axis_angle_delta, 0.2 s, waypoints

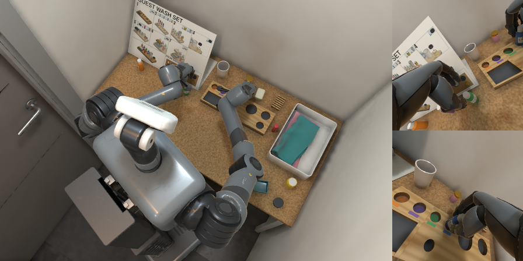R 605 134 68, -1 0 -100, 97 24 -1, 20, tips 17 27 124, 25 63 125, 6 64 124, -14 58 120. L 444 342 121, -1 0 -100, -93 -38 1, 44, tips 17 -17 123, 26 -76 125, 6 -77 124, -15 -78 121. Base. Camera -6 -244 1408, 24 27 -93, 76 -66 0

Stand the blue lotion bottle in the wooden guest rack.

right position: 0.0 0.0 0.0; gripper: 0.6; thumb: 0.0 -0.1 0.0; index: 0.0 0.1 0.0; middle: 0.0 0.1 0.0; ring: 0.0 0.0 0.0
left position: 0.0 0.0 0.0; gripper: 4.3; thumb: 0.0 0.0 0.0; index: 0.0 0.1 0.0; middle: 0.0 0.1 0.0; ring: 0.0 0.0 0.0
base: 0.0 0.0 0.0
